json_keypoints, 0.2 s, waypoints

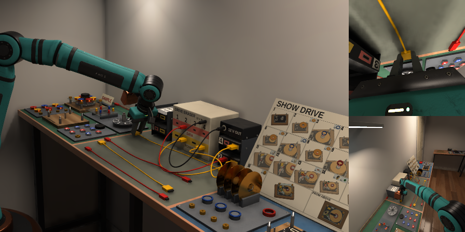R 528 -447 26, 12 44 -89, -96 27 0, 22. Camera -761 -1619 576, 77 58 -27, 61 -79 3
{"arm": {"points": [513.0, -500.2, 132.4, 548.4, -453.1, 25.7, 507.5, -441.8, 25.5]}}

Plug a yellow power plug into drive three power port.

{"arm": {"points": [497.8, -478.2, 179.7, 525.7, -429.9, 73.0, 506.8, -423.2, 73.0]}}
